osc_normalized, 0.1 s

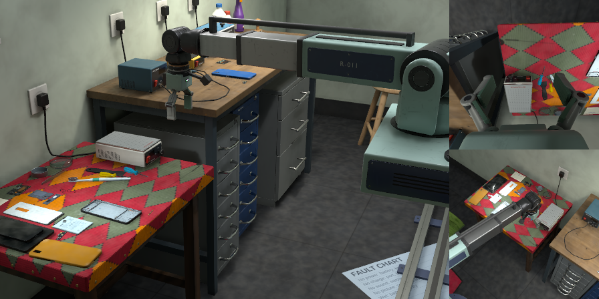R 769 -157 196, 0 0 -100, 0 100 0, 96. Base. Camera -30 1333 797, 37 -84 -39, -92 -40 0

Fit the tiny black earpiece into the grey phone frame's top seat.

[0.000, 0.000, 0.000, 0.000, 0.000, 0.000, -1.00, 0.010, 0.203, -0.001]
